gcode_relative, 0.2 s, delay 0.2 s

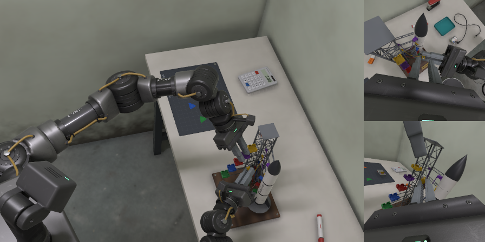R 708 10 235, 90 43 0, 35 -73 59, 7. L 696 45 300, 26 -55 -79, -90 -44 1, 20. Base. Camera 82 -436 1553, 34 45 -83, 85 -52 6

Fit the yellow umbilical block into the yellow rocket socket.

T1 G91 G1 X2.8 Y0.3 Z-1.6 A7.5 B2.1 C-0.6 S5.7
T2 G91 G1 X-1.0 Y2.3 Z3.0
